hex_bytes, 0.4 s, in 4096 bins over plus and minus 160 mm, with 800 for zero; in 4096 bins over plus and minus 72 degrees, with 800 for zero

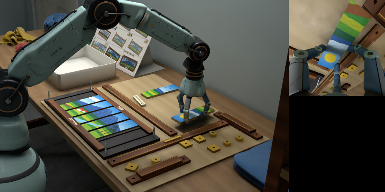R 178 709 1335, -1 100 1, 60 2 -80, 64, tips 0 -41 147, 34 20 146, -34 21 146. Base. Camera 1561, 1 43 90, 100 -2 0

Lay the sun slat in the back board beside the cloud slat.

6DA5D15DA8017F068DA78800800800800800800800800800800800800
